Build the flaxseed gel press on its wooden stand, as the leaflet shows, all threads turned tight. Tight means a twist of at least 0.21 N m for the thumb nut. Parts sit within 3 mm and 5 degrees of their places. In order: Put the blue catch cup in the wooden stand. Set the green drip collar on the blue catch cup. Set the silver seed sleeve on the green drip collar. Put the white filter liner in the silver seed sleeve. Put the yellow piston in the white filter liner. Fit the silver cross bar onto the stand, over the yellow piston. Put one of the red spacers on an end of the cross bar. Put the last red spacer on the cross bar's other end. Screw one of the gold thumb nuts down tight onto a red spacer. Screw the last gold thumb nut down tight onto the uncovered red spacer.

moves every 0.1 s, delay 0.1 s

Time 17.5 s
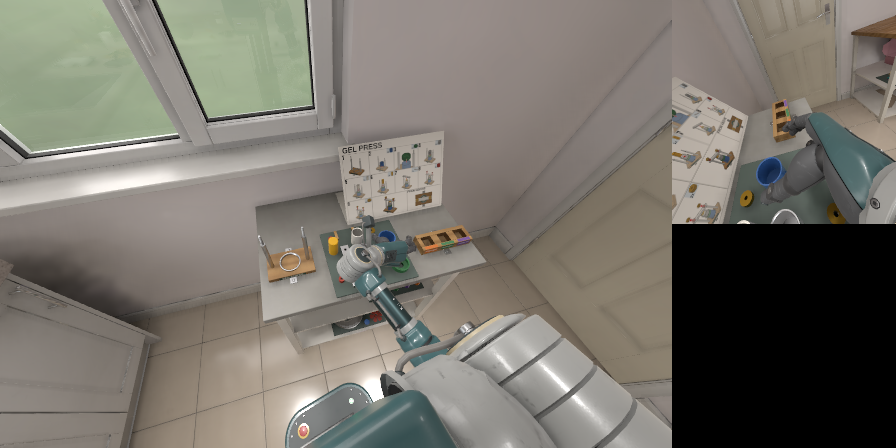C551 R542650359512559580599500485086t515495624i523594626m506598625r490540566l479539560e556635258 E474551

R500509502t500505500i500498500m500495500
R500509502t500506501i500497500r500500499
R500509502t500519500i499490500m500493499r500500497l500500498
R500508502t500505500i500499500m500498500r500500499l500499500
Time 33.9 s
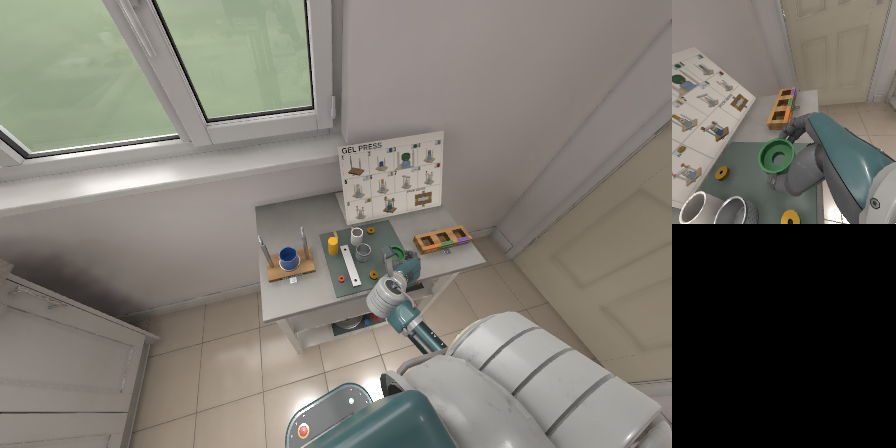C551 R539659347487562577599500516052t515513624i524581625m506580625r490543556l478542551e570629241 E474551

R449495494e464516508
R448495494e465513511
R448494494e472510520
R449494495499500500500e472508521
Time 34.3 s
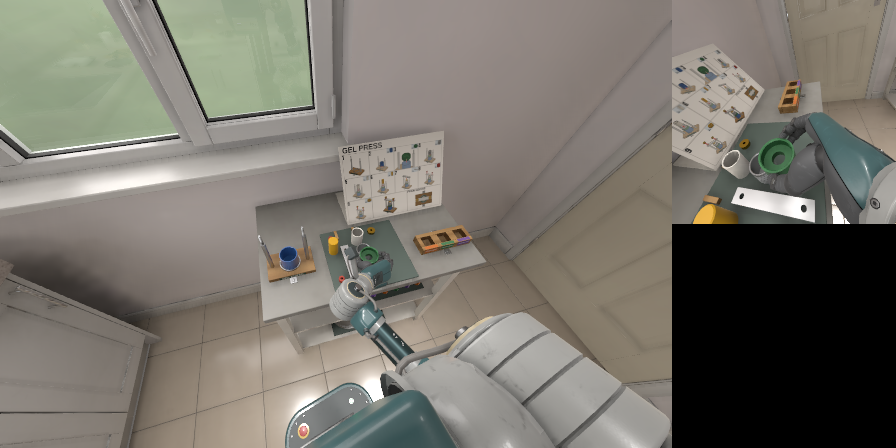C551 R517657345488562577599500516052t515513624i524581625m506580625r490543556l478542551e556635247 E474551

R449495495e465508514
R448495494e460507509
R448494493500499500500e459505508
R449494494e459502508
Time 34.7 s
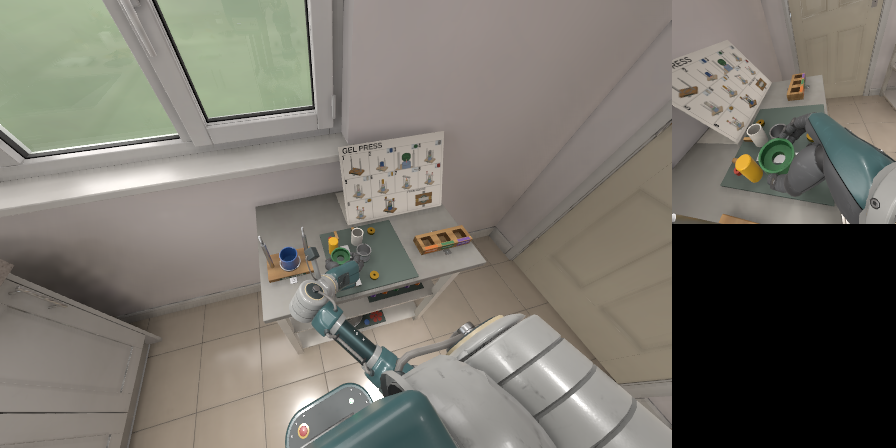C551 R497655343488563577599500515052t515513624i524581625m506580625r490543556l478542551e538638252 E474551

R450495495e463499516
R451498499e468497526
R454500504e472495535
R462502509499499499500e477493538
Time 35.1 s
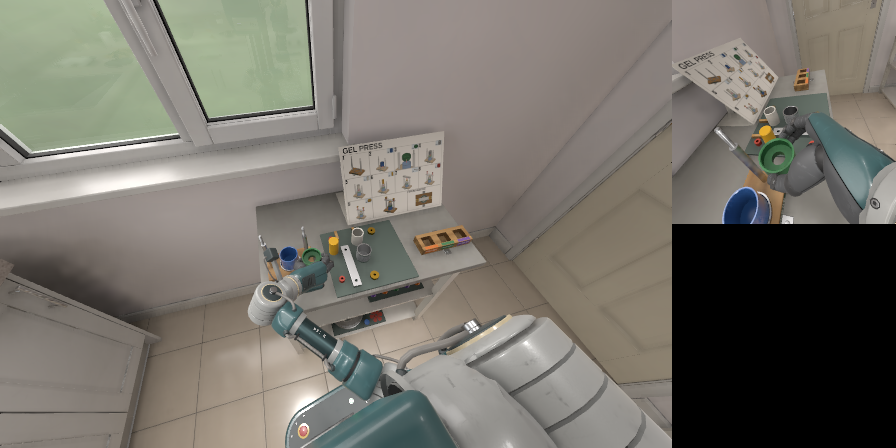C551 R476654342488563577599500516052t515513624i524581625m506580625r490543556l478542551e524637262 E474551

R469504512e481491536
R475506515e483490532
R479506515e485490527
R486504511e490492519
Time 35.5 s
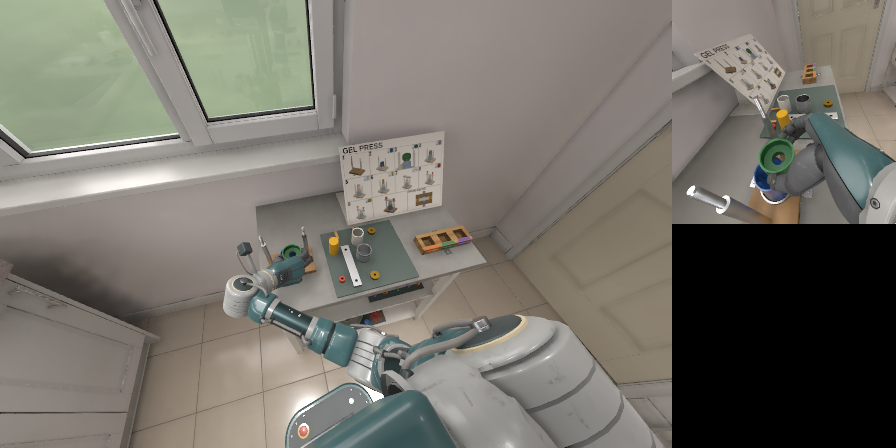C551 R463656348488564576599499516052t515513624i524581625m506580625r490543556l478542551e516633276 E474551

R493502506e495495512
R497501502e498497507
hold
hold
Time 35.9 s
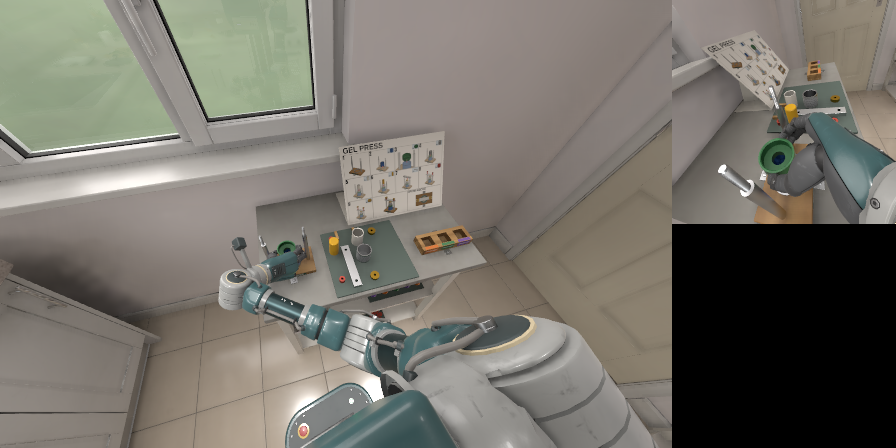C551 R460657351488564576599500516052t515513624i524581625m506580625r490543556l478542551e515631279 E474551

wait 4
R501500498
hold
hold
R500499499500501500500
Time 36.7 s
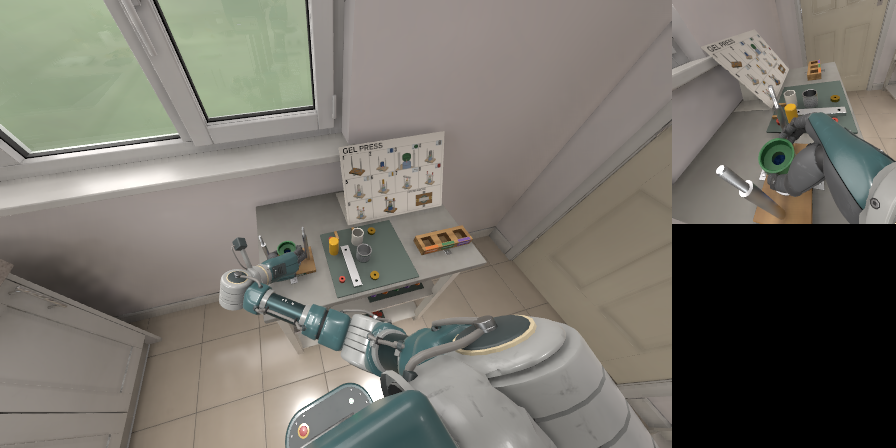C551 R460658351488564576599500517052t515513624i524581625m506580625r490543556l478542551e515632279 E474551

hold
hold
R500503499
R500506498501500500500
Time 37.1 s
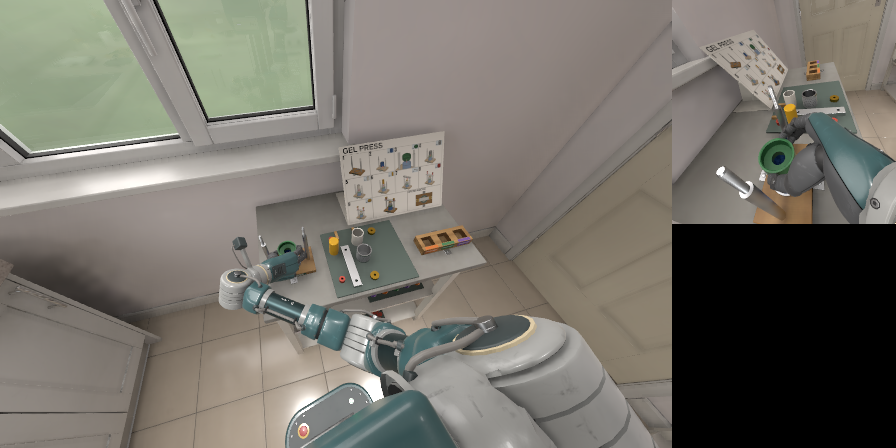C551 R460658351488564576599500516052t515513624i524581625m506580625r490543556l478542551e515632279 E474551

R500507498
R499506498
R499505499
R500505499t500514499i500493500m500494499
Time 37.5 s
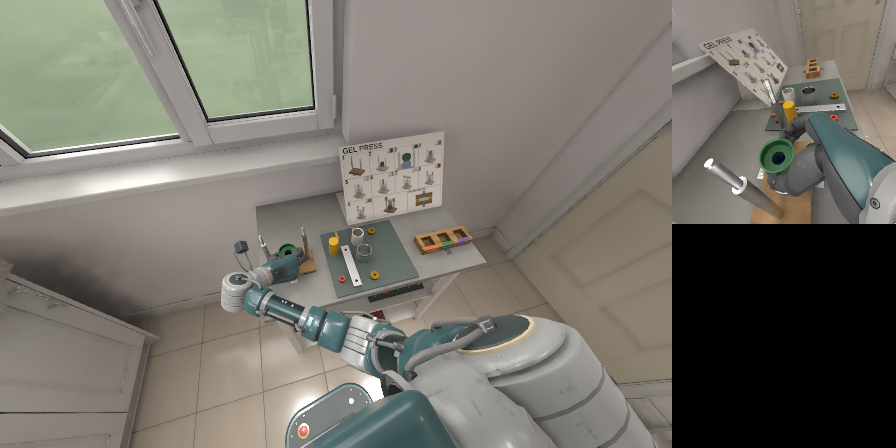C551 R460661351488563576599499516052t515513624i524581625m506580625r490543556l478542551e515632278 E474551

Rt500505500i500498500m500498500
Rt500499500i500501500m500501500
Rt500499500m500501500
Rt500498500i500502500m500502500
Rt500498500i500502500m500502500
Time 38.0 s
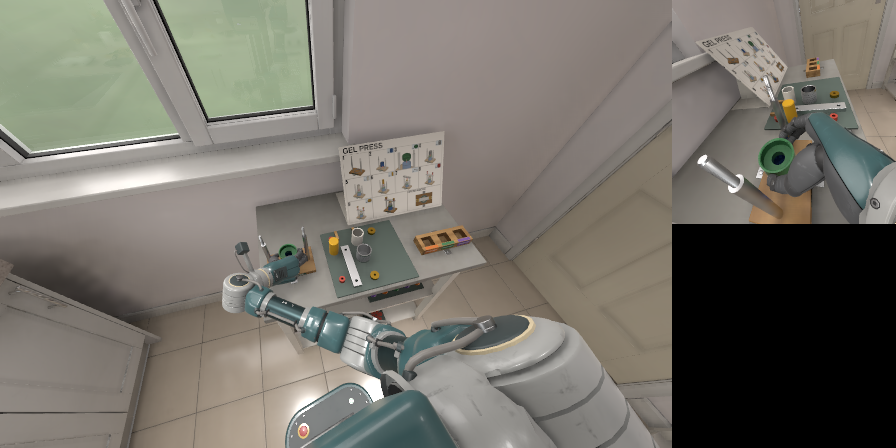C551 R460662351488564576599500516057t515510624i524583626m506582626r490543556l478542551e515632278 E474551

Rt500495500i500505500m500506500r500499501l500499501
Rt500496500i500503500m500505500r500499502
Rt500498500r500498506l501498505
Rr500499504l501499504
Rr500499506l501498504
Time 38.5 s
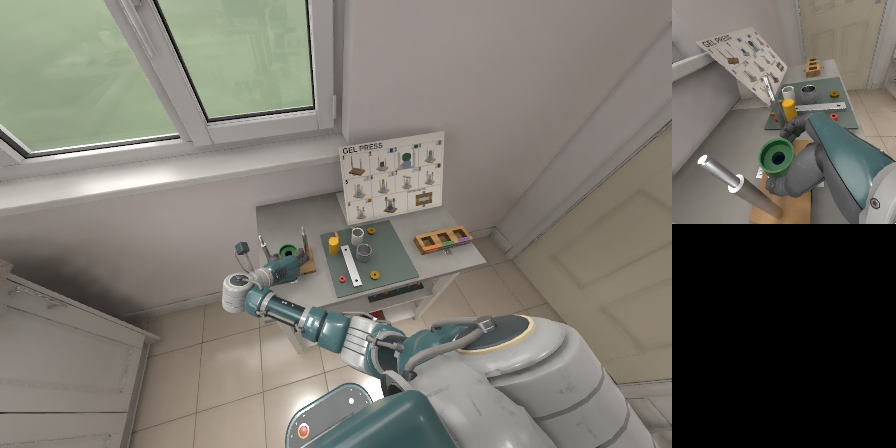C551 R460662351488564576599500516065t515507624i524587626m506587626r490541560l478540554e515632278 E474551

Rr500499505l501499503
Rr500498503
Rr500500502l500500502
Rr500500501
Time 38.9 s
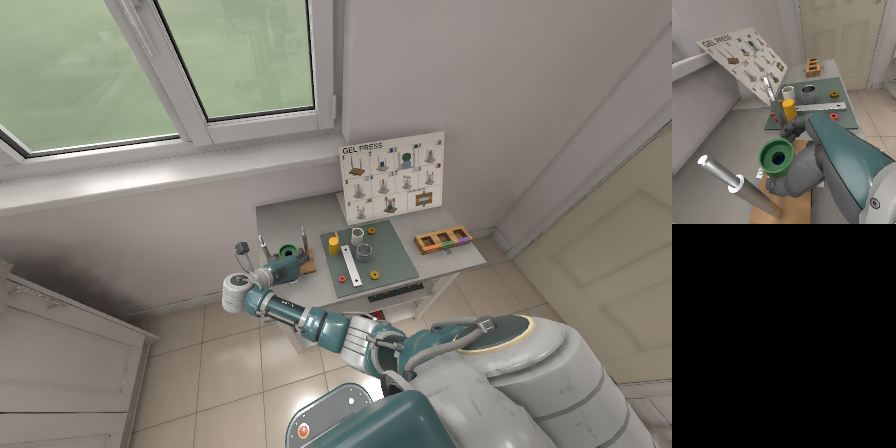C551 R460662351488564576599500516065t515507624i524587626m506587626r490540565l479539558e515632278 E474551

R499499497l500500501
R501494490l500500501
R503489481
R509486474
R517486473e514509476
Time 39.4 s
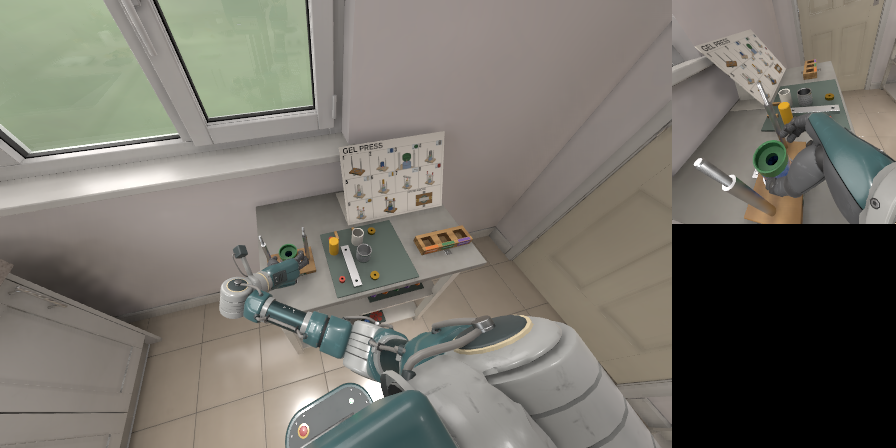C551 R462658344488564576599500516065t515507624i524587626m506587626r490540566l478539559e518634274 E474551

R531491485501503500500e518510469
R543497498501505500500t500501500i500499500m500499500e525508478
R548501505501505499500t500505500m500498500l501501500
R549502506501505500500t500501500m500499500
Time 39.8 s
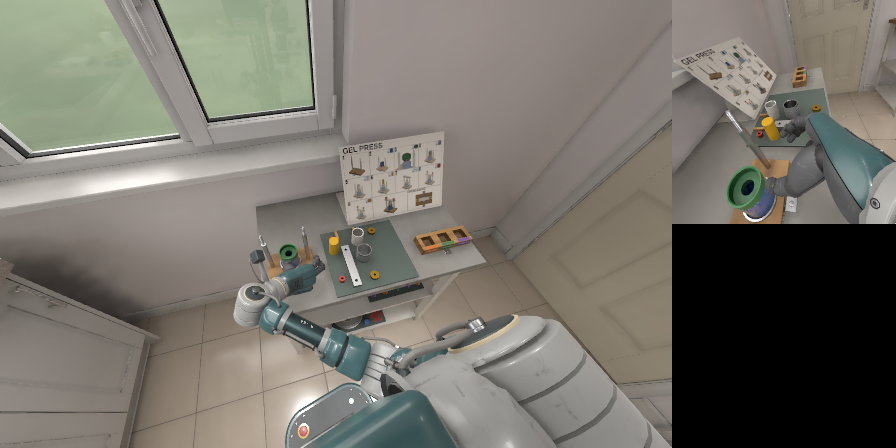C551 R479655341492563577599499511063t515508624i524586626m506586626r490540566l478539559e529637265 E474551

R549502506501505500500
R549501505501504500500e537499497
R548501505501504500500e535498496
R548501506501505500500e526498485
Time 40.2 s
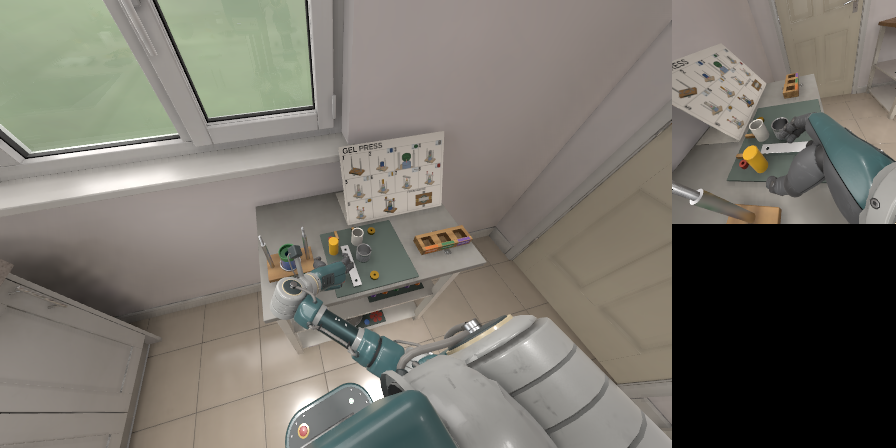C551 R501656344497562578600500504063t515508624i524586626m506586626r490540566l479539559e545637263 E474551

R545503507501506500500e519499482
R540505508501506500500e511499482
R531509511501504500500e506500489
R521511511501503499500e505499498
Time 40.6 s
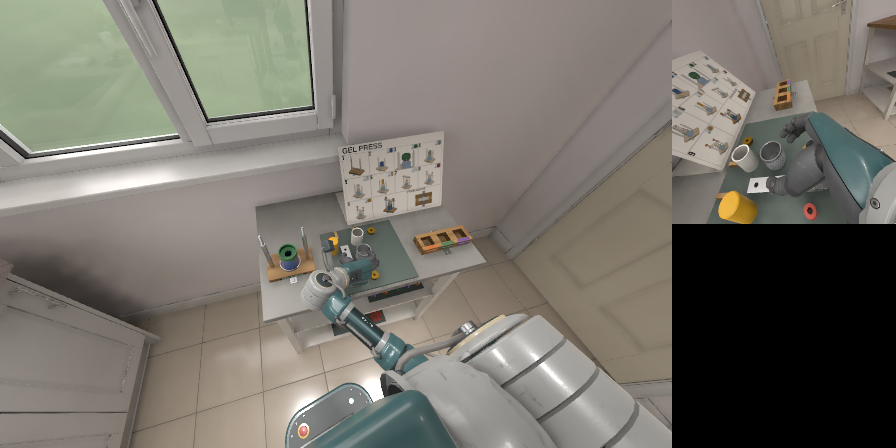C551 R518658349502561579600500497063t515508624i524586626m506586626r490540566l479539559e550637256 E474551

R511509509
R503505505
R499502502
R499500500
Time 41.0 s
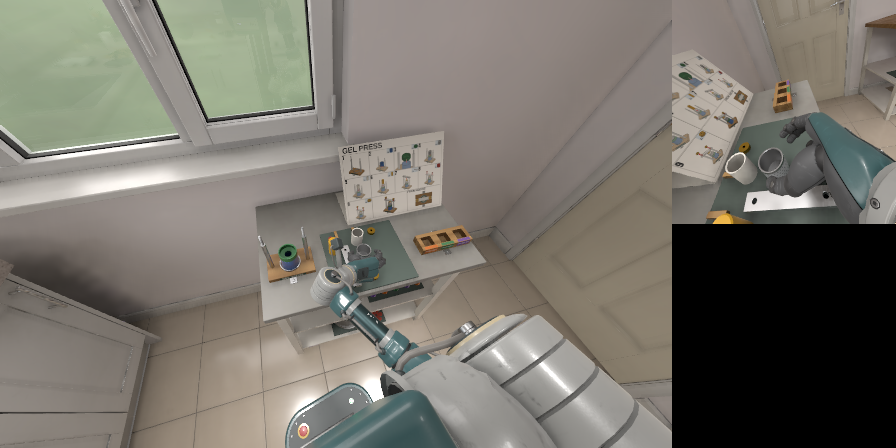C551 R521661352504561579600499496063t515508624i524586626m506586626r490540566l479539559e551636257 E474551

hold
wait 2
R501507505500501501500
R502515512
R501517512
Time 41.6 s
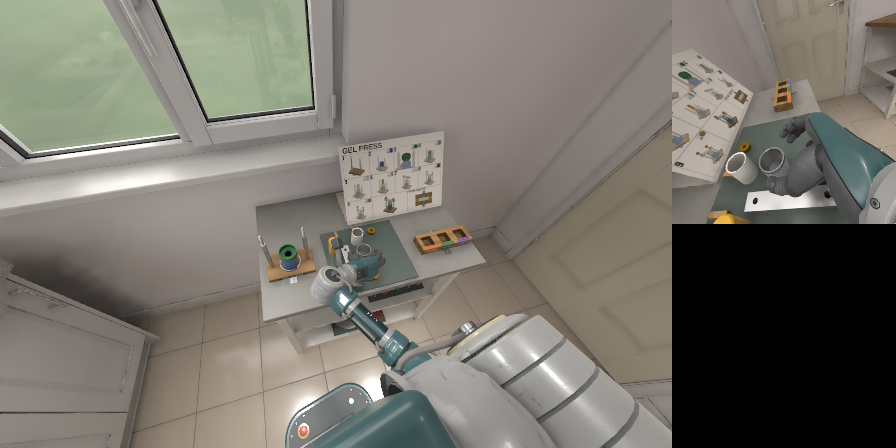C551 R522664354504561579600500495063t515508624i524586626m506586626r490540566l479539559e550637259 E474551

R501515509t500502500i500498500m500497500
R500512506t500504500i500496500m500496500
R500508502i500496500
R500503500i500499500
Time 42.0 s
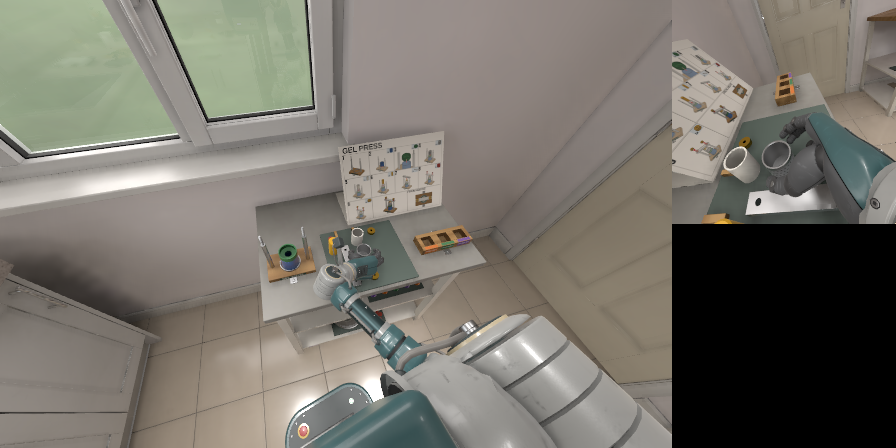C551 R522670358504561579600500495056t515511624i524583626m506582626r490540566l479539559e548637260 E474551

Rt501508500i500496500m500496499r500500498l500500499
Rt500502500i500499500m500498500r500500501l500499500
Rt500506499i500496499m500496499r500500499l500500499
Rt500502500i500496500m500496500r500500501l500500501
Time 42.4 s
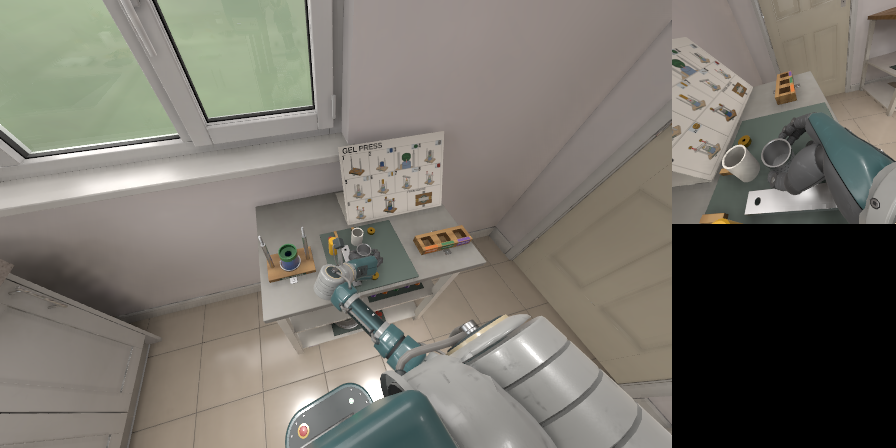C551 R522671358504561579600500495049t515516624i524580625m506579625r490540566l479539559e548637260 E474551

Rt500504500i500495500m500495500
Rt500499500i499500500m500501500
R499500499t500507499i500498499m500499499r500500499
Rt501514498i499495499m500496499r500500497l500500497
Rt501518497i500492499m500492498l501500497
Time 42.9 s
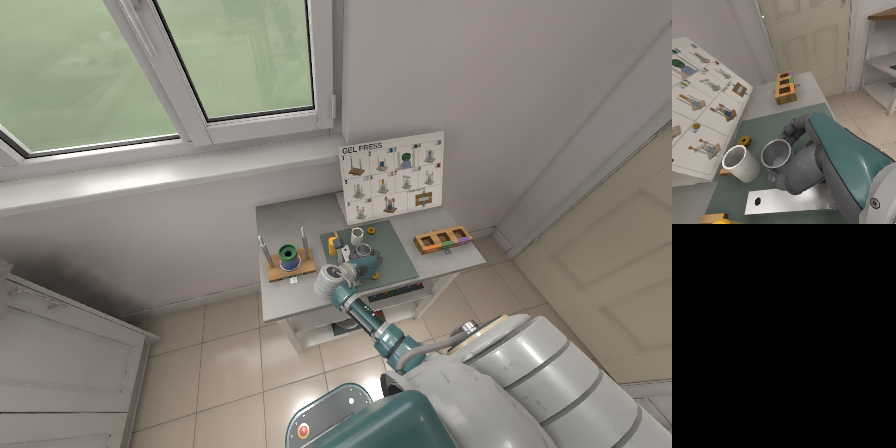C551 R522671358504561579600500495045t515517624i524578625m506577625r490540565l479539559e548637260 E474551

Rt501516497r500500497
R500496499t501516497i499490499m500491498r500500497l501501498
R500489499l501500498
R500482499r500500497l500500498e504499503
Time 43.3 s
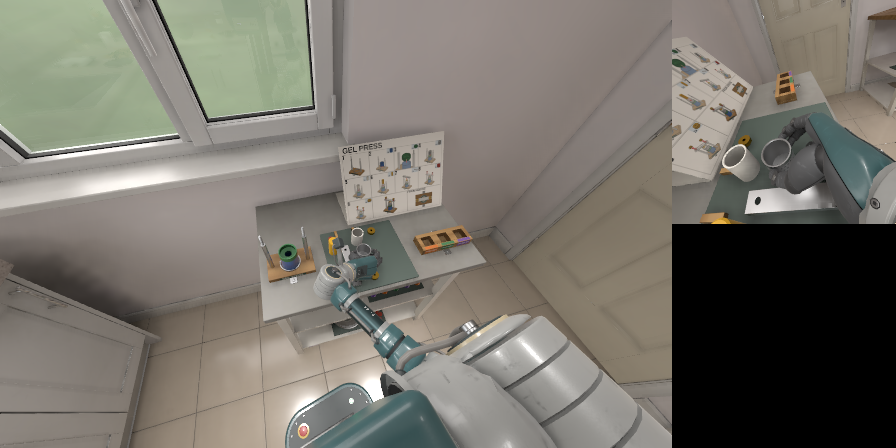C551 R522669358504561579600500495043t515519624i524577625m506576625r490540561l479540555e548637260 E474551

R500476499501500500500t501517497r500500497l500500498e505499504
R500474499e503499503
R500476499r500501498l500501498e501499503
R499482499e501500503
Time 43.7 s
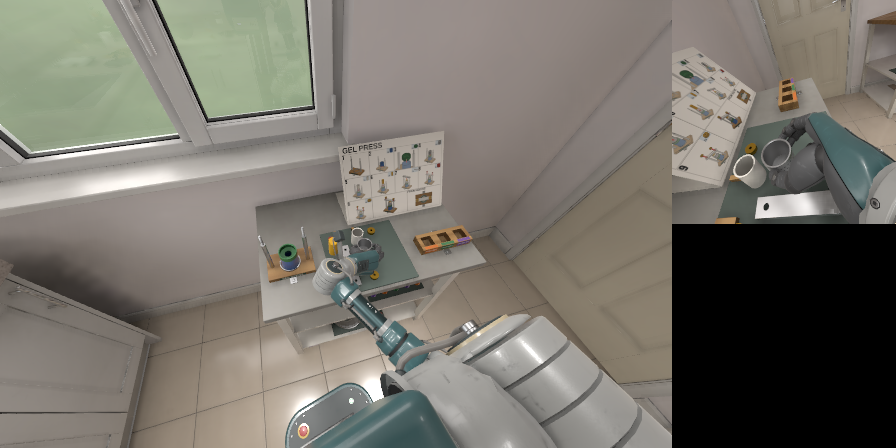C551 R523660358504561579600501495043t515518624i524577625m506576625r490540559l479540553e550636261 E474551

R499489499
R499494499r499501499l500501499
hold
hold
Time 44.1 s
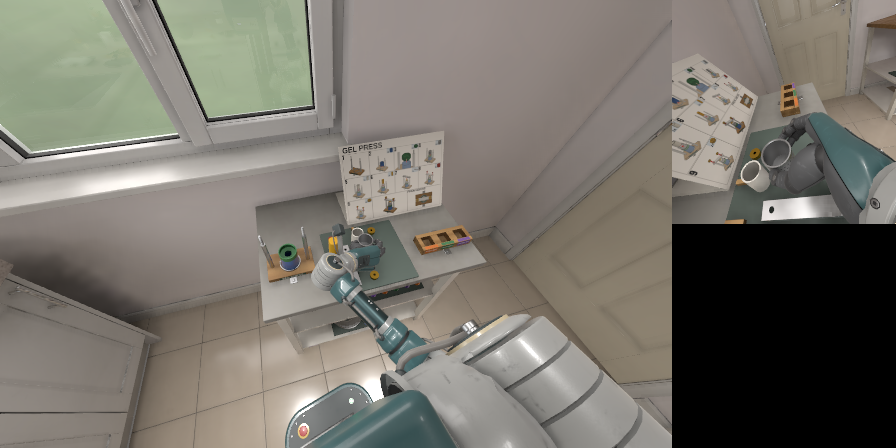C551 R522655358504561579600500495043t515518624i524577625m506576625r490541557l478541552e550636262 E474551

Rr500501499l500501499
hold
R494498496
R484495493500499500500
R471492489500497500500
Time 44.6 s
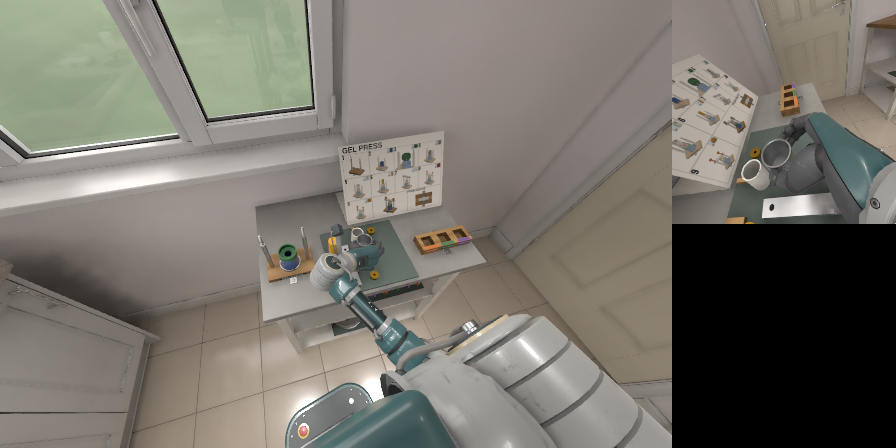C551 R519655357503561579600501495043t515518624i524577625m506576625r490542556l478542551e548637262 E474551

R459489485500496500500e479502500
R453488482500496500500e475502501
R451487482501496500500e472502501
R451488482501496500500e471501500
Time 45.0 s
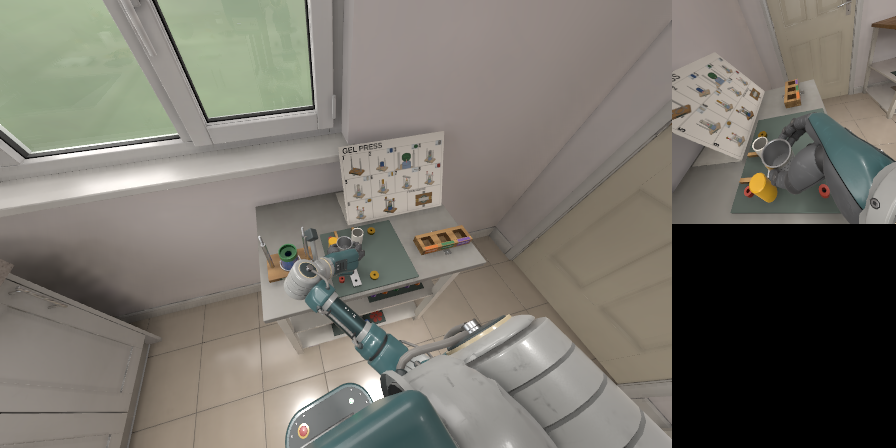C551 R500650350499561580600501501043t515518624i524577625m506576625r490542556l478542551e537638261 E474551

R451487482500495500500e469500500
R450488484500495500500e468498501
R450490488500495501500e471496511
R453494495500495501500e478494525
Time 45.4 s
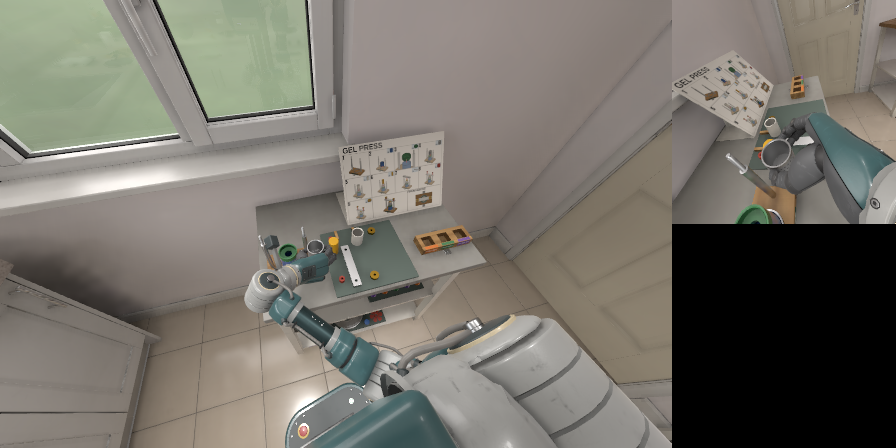C551 R478645344493561579600501508043t515518624i524577625m506576625r490542556l478542551e524637264 E474551

R460499503500496500500e484492532
R468503510500496500500e485491529
R474505515500496500500e487491525
R481505514e489492519
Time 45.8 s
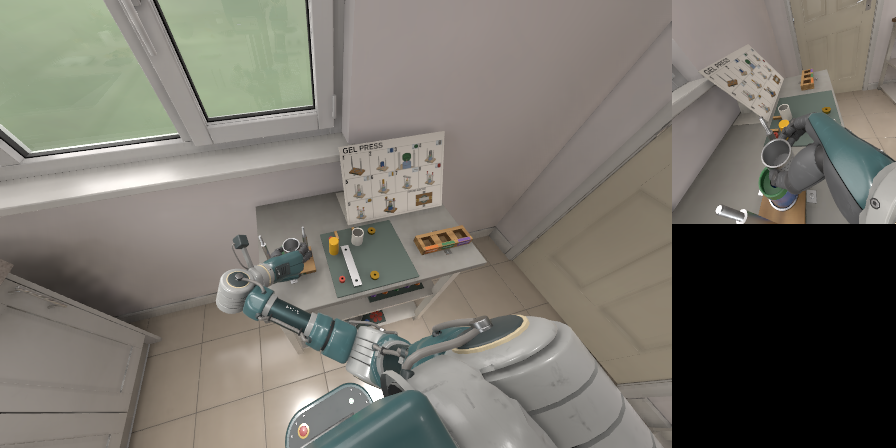C551 R463647348489560579599501514043t515518624i524577625m506576625r490542556l478542551e517633276 E474551

R489503510500498501500e494494513
R495501504e498497508
R498500501
R500500499
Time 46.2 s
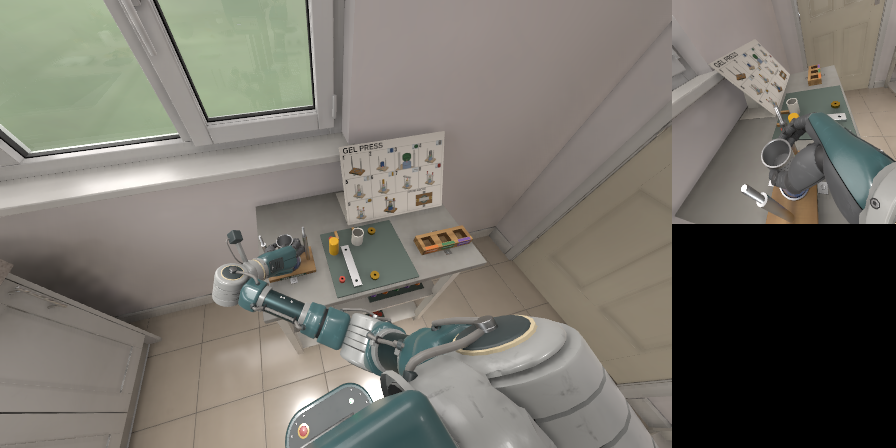C551 R460648351487560579599502515043t515518624i524577625m506576625r490542556l478542551e515631279 E474551

hold
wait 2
R499503499
R499506499499500499500
R499507498
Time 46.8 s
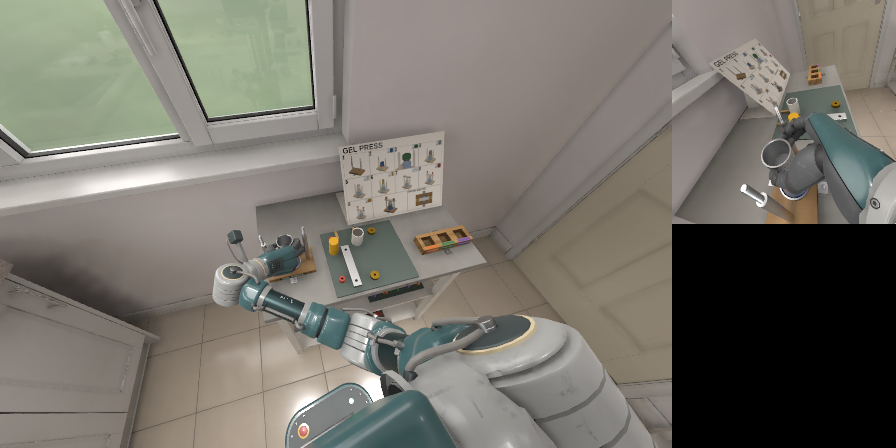C551 R460649351487561578599501515043t515518624i524577625m506576625r490542556l478542551e515631279 E474551

R500507498
R500507499
R500507499m500493499r500501500
R499506499
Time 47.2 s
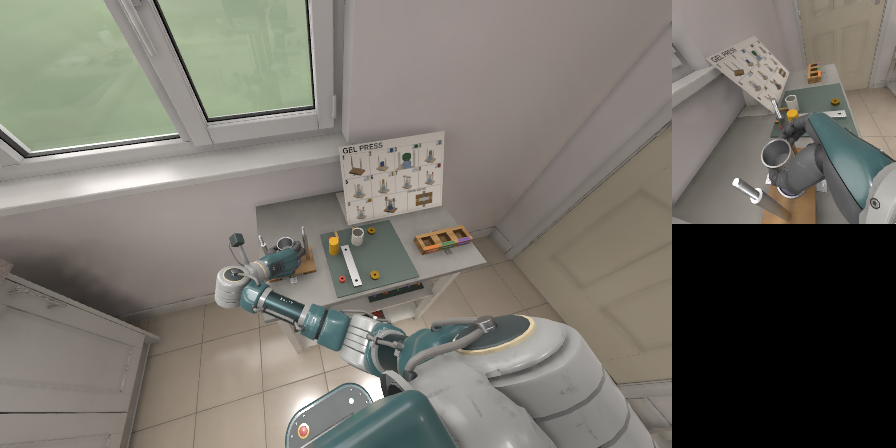C551 R460653351487561578599501515043t515518624i524577625m506576625r490542556l478542551e515632278 E474551

R499504498t501513498i500494499m500495499
R500502499t500504500i500498500m500498500
Rt500499500i500501500m500500499r500499500
R500500499t500499500m500501500
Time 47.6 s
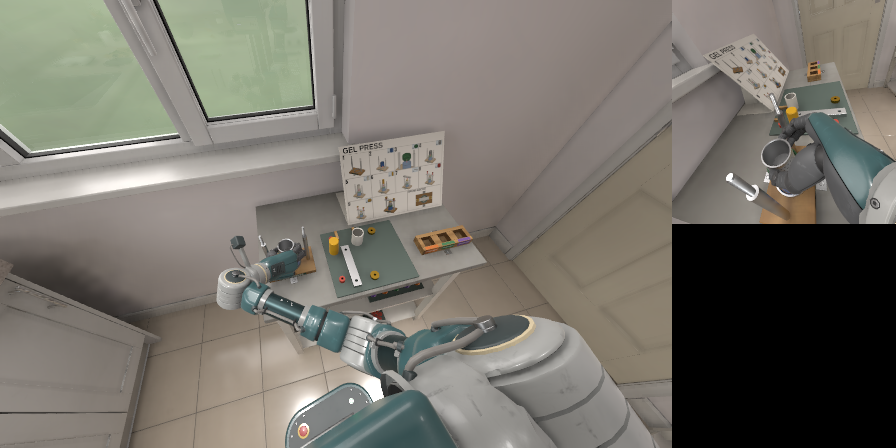C551 R460654351487561578599501515046t515517625i524578625m506577625r490542556l478542551e515632278 E474551

Rt500499500i500502500m500502500
Rt500498500i500502500m500503500
Rt500493500i500506500m500506500r500500501l500499501
Rt500494500i500504500m500504500r500499502l501497503
Rt500496500i500502500m500503500r500499506l500499503
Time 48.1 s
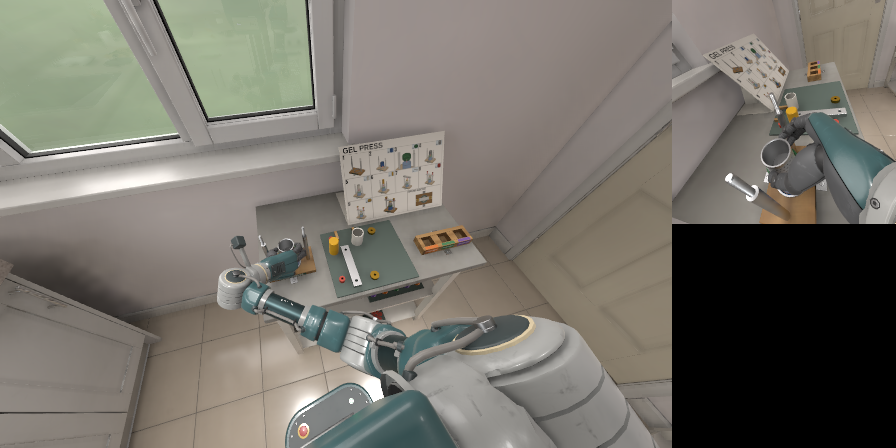C551 R460654351487561578599501515057t515511625i524584625m506582625r490541557l478541552e515632278 E474551

Rr500499505l501499505
R500498497l500499504
R501494489501497500500r500500502l500500503
R503490481501493500500r500500502l500500502
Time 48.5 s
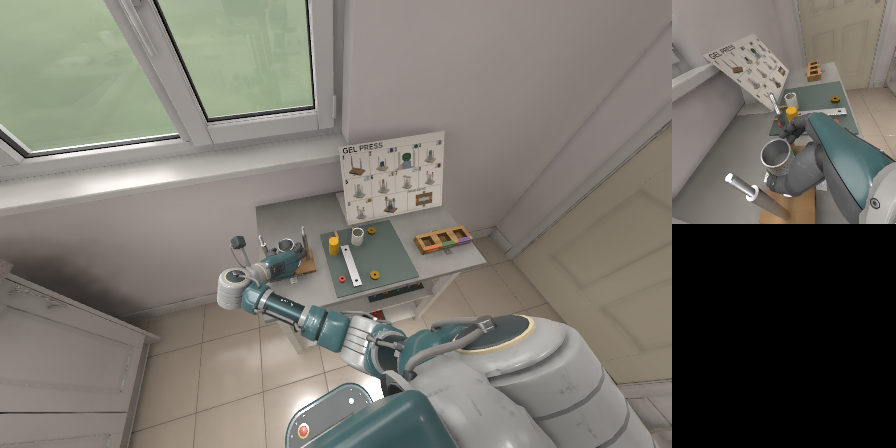C551 R460654350487561578599501516058t515510625i524583625m506583625r490540562l478539557e516632277 E474551

R505487476500491500500r500500502e523506494
R505487476500491500500r500500502
R504491482500494500500r500500502l501500501
R501494490500496500500e506503491
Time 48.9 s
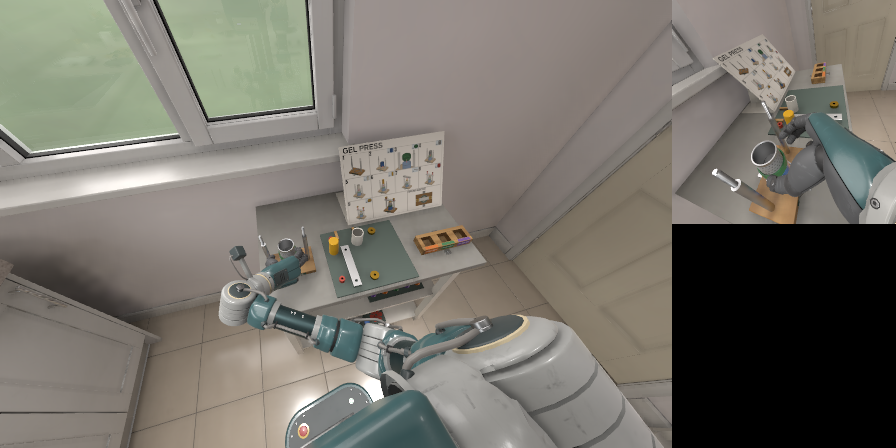C551 R461648341477561576596501529058t515510625i524583625m506583625r490540565l478540558e525635274 E474551

R500497496e501502492
Rl500499501e500501497
R500500499
hold
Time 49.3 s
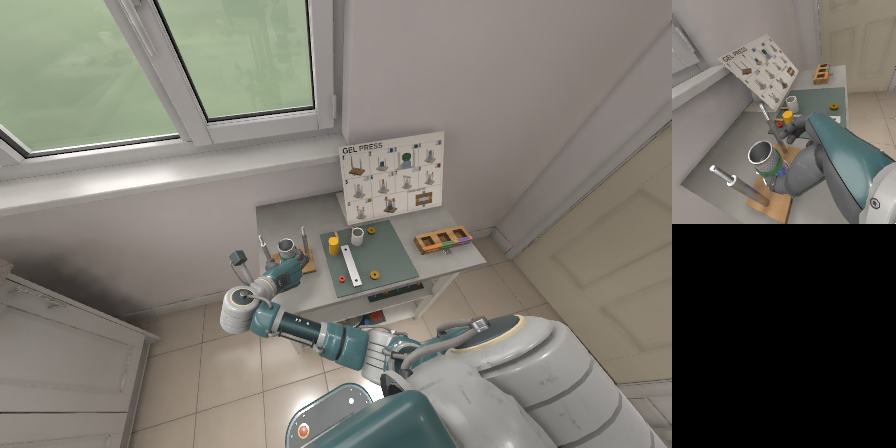C551 R462647339475561575595501531058t515510625i524583625m506583625r490540566l479539560e525635272 E474551

hold
Ri499501500m500499500
Rt500495501i498507501m499489497
Rt500487501i495515501m499469479
Rt500481499i493518499m500464461
Rt501484497i494514497m501475457
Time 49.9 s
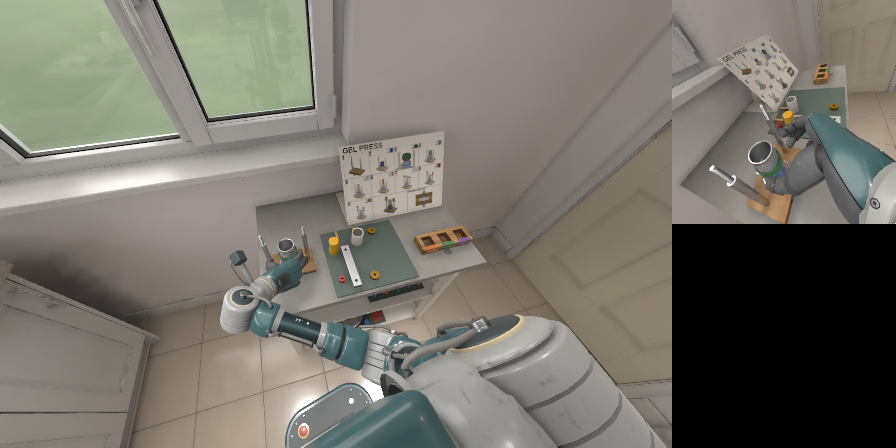C551 R462647339475561575595501531062t515501626i520596627m505560612r490540566l479539560e525635272 E474551

Rm501491475
Rt500496499m501497491
Rm500500495
hold
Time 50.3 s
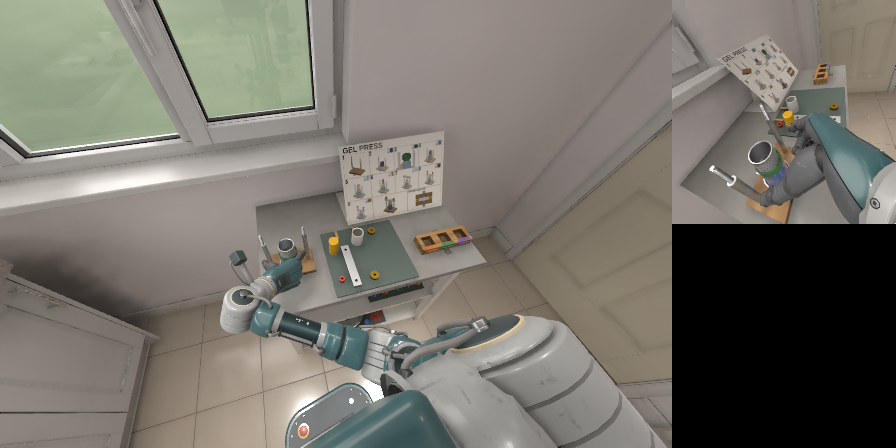C551 R462647339475561575595501531071t515488623i516605624m506543577r490540566l479539560e525635272 E474551

hold
R509499503t500510501i499495501
R521499507501501500500t500511501i499489501
R533499512t500512501i500488501
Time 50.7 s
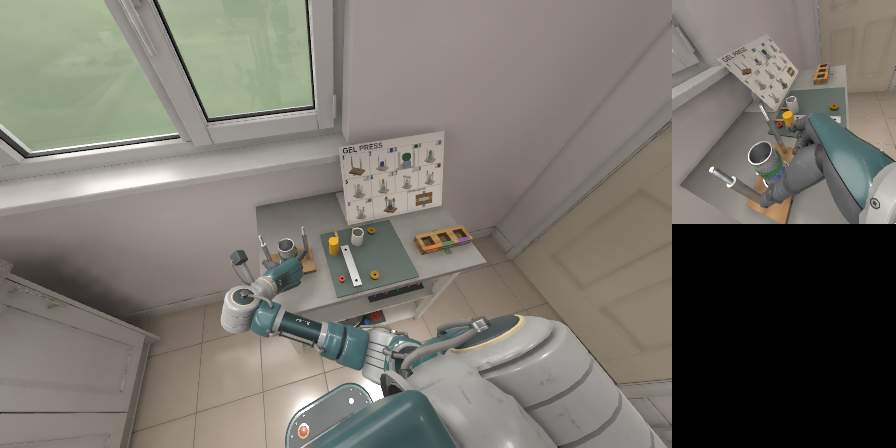C551 R465647341475561575595501530064t515494624i515601625m506544574r490540566l479539560e529636273 E474551

R541498516t500512500i500491499e537498506
R545498518501501500500t500513500i500491499e537498500
R546497519t500502500i500499500e530501484
R546498518501501500500t500507500i500491500m500500499r500500499l500500499e527502480
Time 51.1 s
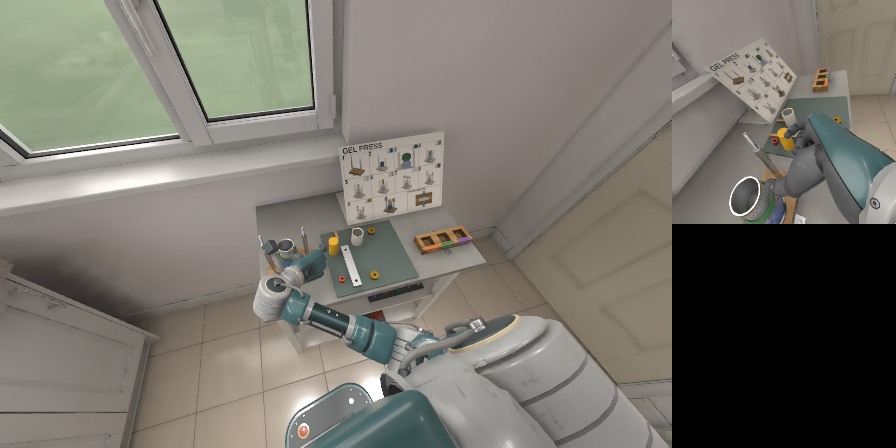C551 R485647349476560576596501529042t515509624i515587625m506544574r490540566l479539560e544636270 E474551

R546497517502501500500t500503500i500495500m500499500r500500501l500501500e532497490
R546498518t500505500i500494500r499500500l500500499e536493499
R546499519501501500500t500499500i500499500m500500501r500500501l501500500e536490502
R543503520501502500500t500503500i500495500m500501500r500500499e532489502
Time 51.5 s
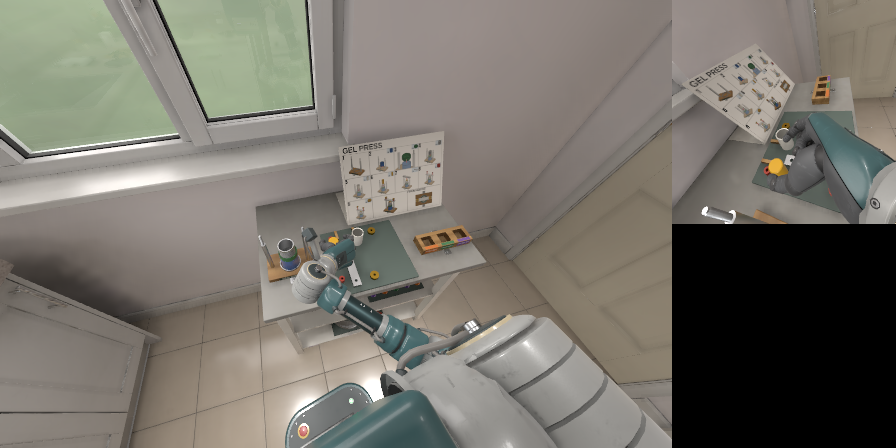C551 R503646357476559577596501529035t515512625i515581625m506543574r490540566l478539559e559633268 E474551

R539508520t500500499i500501500r501500500e527490502
R529516519501501499500t500500499i500501500r500500501e518493502
R518520518502501500500t500499500r500500501e509496504
R508523515i500501500
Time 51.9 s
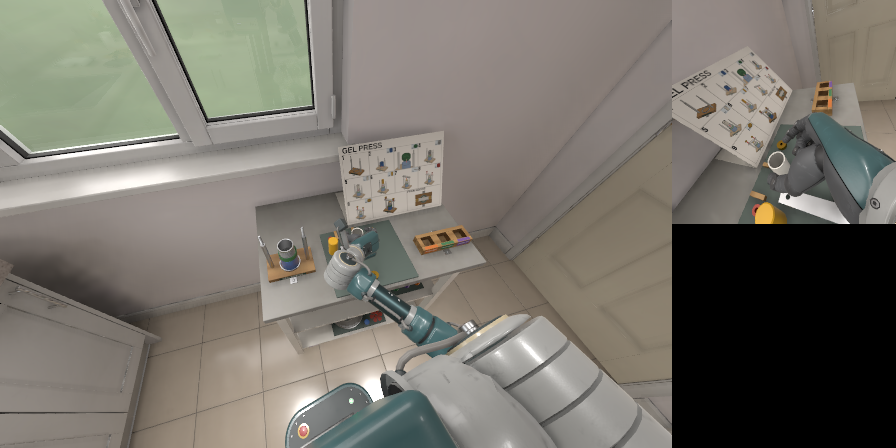C551 R518651366478558578596500527035t515512624i515581625m506544574r490540566l479539559e566630270 E474551

R503522512
R500516507
R499509503
hold
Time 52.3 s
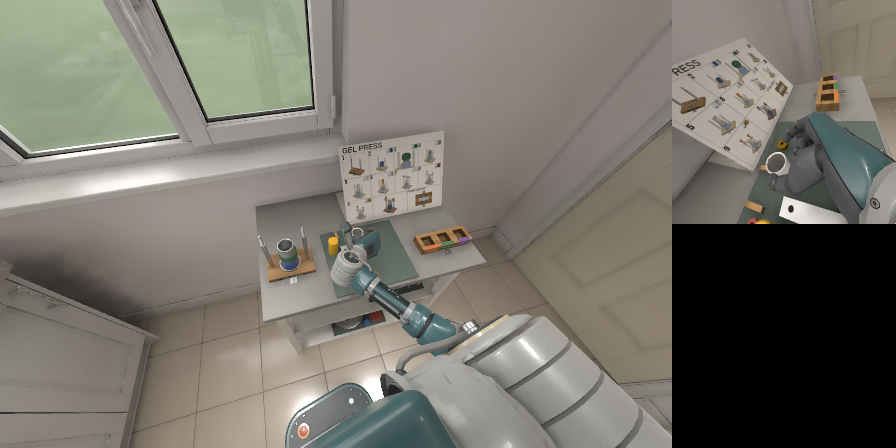C551 R519659371478557579596500527036t515512624i515582625m506544574r490540567l479539559e565630270 E474551

hold
hold
hold
hold
R499505504500501499500
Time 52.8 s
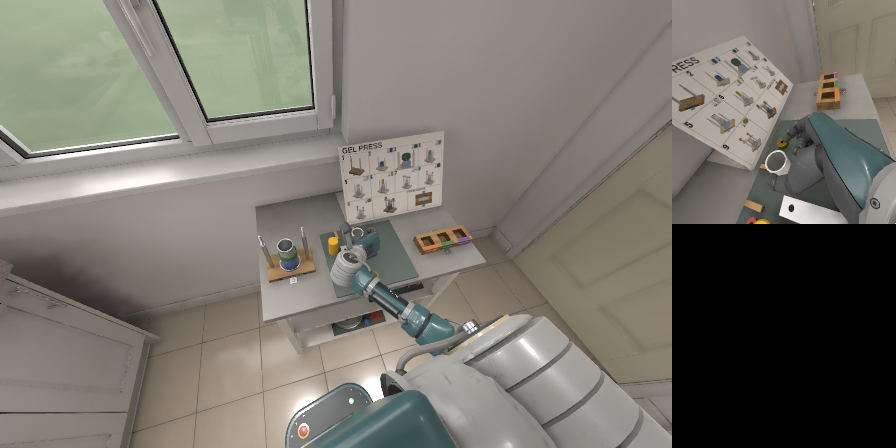C551 R519660371478557579596500527036t515512624i515582625m506544574r490540567l479539559e564630270 E474551

R498510508
R497512508
R497511506t500503500i500497500
R498508503r500500499
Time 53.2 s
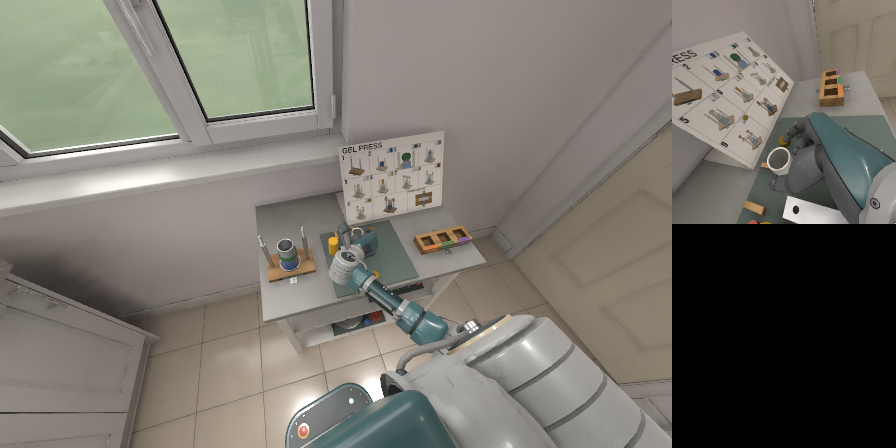C551 R519665375479558579597500526035t515512624i515581625m506544574r490540567l479539559e561631272 E474551

R499505502t500507500i500493500m500500498r500500498l500500499e500499504
Rt500499500i500499500m500499500r499500500l499500500e501498504
Rt500505500i500495500r499500500
Rt500499500i500501500m500500501r500500501l500500501
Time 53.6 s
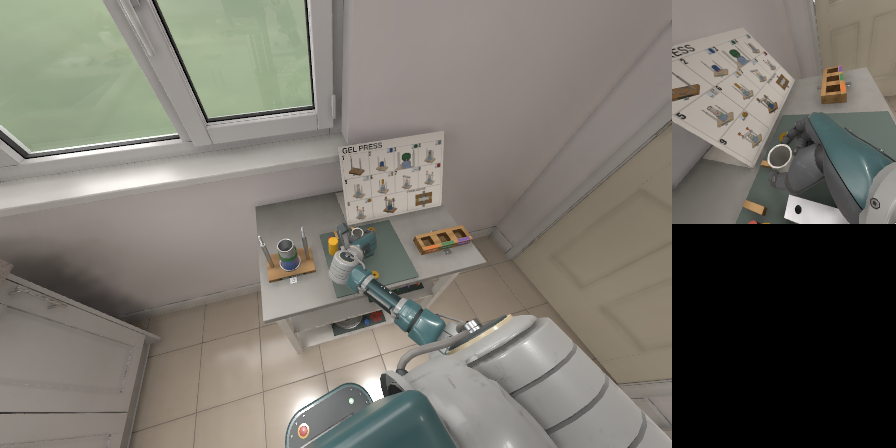C551 R518666376479558579597500526027t515517624i515576625m506543574r490540566l478539559e561631273 E474551

Rt500502500i500498500
Rt500504500i500495500
Ri500495500
Rt500505500i500495500
Rt500503499i500497499
Rt500507499i501492499m500500498r500500498l500500498
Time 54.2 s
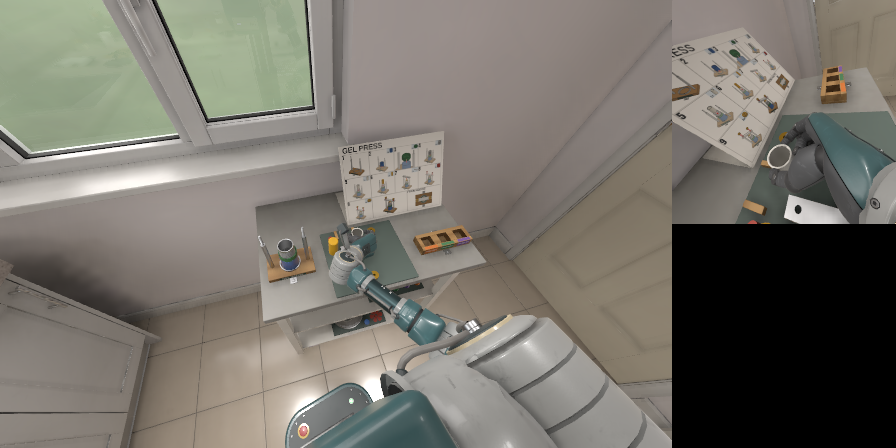C551 R518666376479558579597500526024t515519625i515573626m506544574r490540566l479539560e561631273 E474551

Rt501512497i502487497m500500497r500500497l501500497
Rt501513498m500500497r500500497
Rt501514497i501487497m500500497r500500497l501501497
R499493499t501514498m500500497r500500497
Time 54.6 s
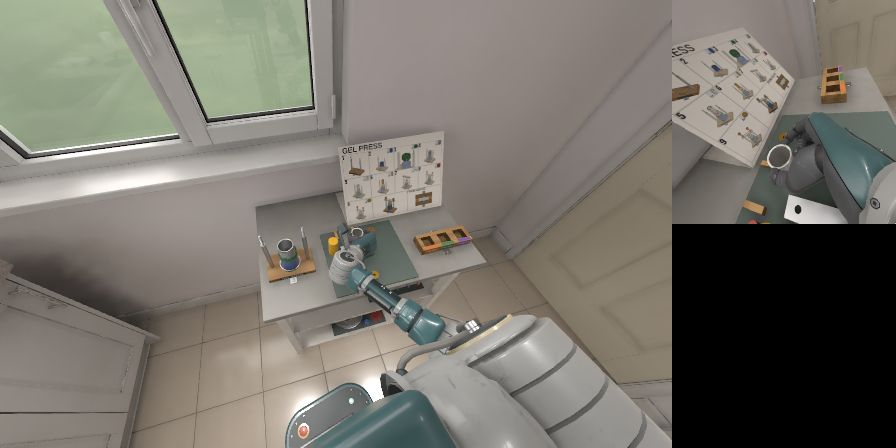C551 R518666376479558579597500526022t515520624i516571625m506544570r490540563l479539556e561631273 E474551

R499486499m500500497r500500497l500500498
R500478499m500500497r500500497l500500498
R500474498
R500475499m500500497r500501497l500501498
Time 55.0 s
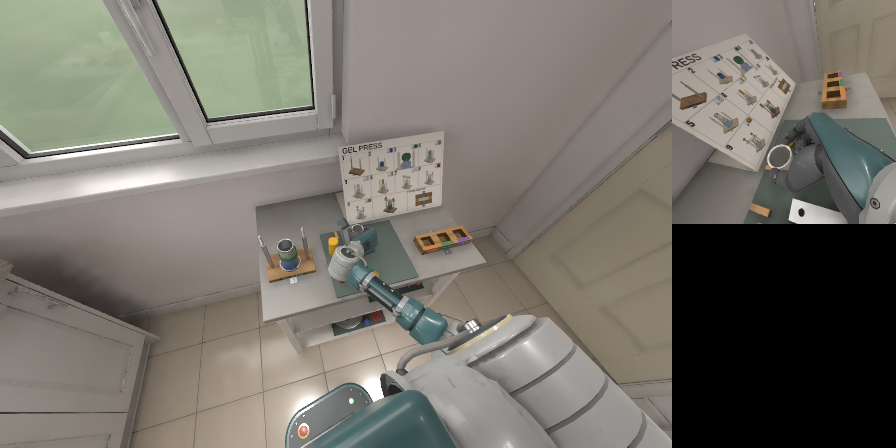C551 R518658376479558579597500526022t515520624i515571625m506544567r490540559l479540554e562631274 E474551

R500480499e505497505
R499486499m500500497l500501498
R499492499m500501498r499501499
R499495499
